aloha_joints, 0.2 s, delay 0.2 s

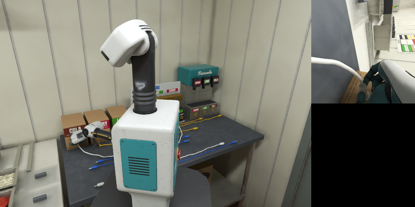R joints 22 33 70 41 -38 -73, 592 -524 46, 47 -55 -69, 75 66 0, 4, tips 19 33 107, 19 59 108, 6 45 62, -10 43 56, -22 42 51. Torso joints 390. Base. Camera -130 497 753, 18 -92 -35, -98 -19 0
[0.382, 0.568, 1.216, 0.715, -0.661, -1.282, 0.04, 0.019, 0.033, 0.107, 0.019, 0.059, 0.108, 0.006, 0.045, 0.062, -0.010, 0.043, 0.056, -0.022, 0.042, 0.051, 0.390, 0.000, 0.000, 0.000]

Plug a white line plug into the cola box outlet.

[0.407, 0.563, 1.155, 0.732, -0.592, -1.363, 0.00, 0.020, 0.050, 0.097, 0.022, 0.043, 0.098, 0.006, 0.045, 0.063, -0.010, 0.043, 0.056, -0.021, 0.041, 0.051, 0.390, 0.000, 0.000, 0.000]
